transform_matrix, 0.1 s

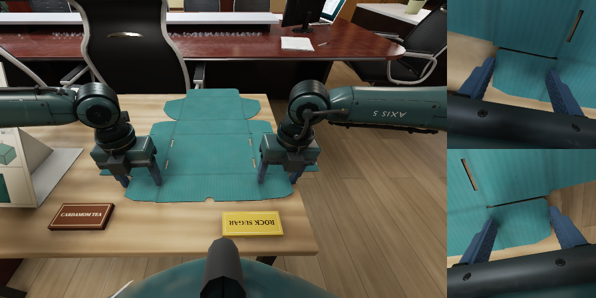R 403 -132 17, 0 6 -100, 2 -100 -6, 71. L 395 198 16, -1 -5 -100, 2 -100 5, 70. Base. Head 0 44. Camera 111 0 397, 72 0 -69, 0 -100 0
right matrix: 1.000 0.025 -0.004 0.403 0.025 -0.998 0.061 -0.132 -0.003 -0.061 -0.998 0.017; gripper: 0.071
left matrix: 1.000 0.024 -0.005 0.395 0.024 -0.998 -0.055 0.198 -0.007 0.055 -0.998 0.016; gripper: 0.070
base: 0.000 0.000 0.000
head: -0.002 0.767

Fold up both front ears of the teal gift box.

right matrix: 1.000 0.019 -0.010 0.396 0.020 -0.997 0.070 -0.132 -0.009 -0.070 -0.998 0.026; gripper: 0.070
left matrix: 1.000 0.017 -0.005 0.391 0.017 -0.998 -0.063 0.193 -0.006 0.063 -0.998 0.025; gripper: 0.069
head: 0.000 0.767
